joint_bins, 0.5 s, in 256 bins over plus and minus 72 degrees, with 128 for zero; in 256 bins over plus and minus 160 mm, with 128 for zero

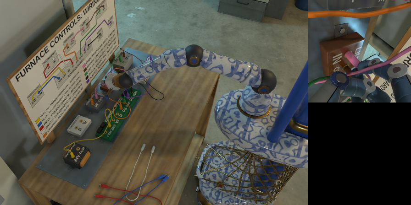R joints -14 65 15 58 104 -44 -87, 802 143 903, 68 -31 -67, 61 -27 74, 14, tips 0 28 101, 3 4 141, -11 2 144. Torso joints 538. Base. Camera 131 1041 2071, 26 -58 -77, -91 -41 1

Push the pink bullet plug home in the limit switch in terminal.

128 128 128 128 128 128 128 42 128 128 128 150 138 143 102 137 140 128 128 128 128
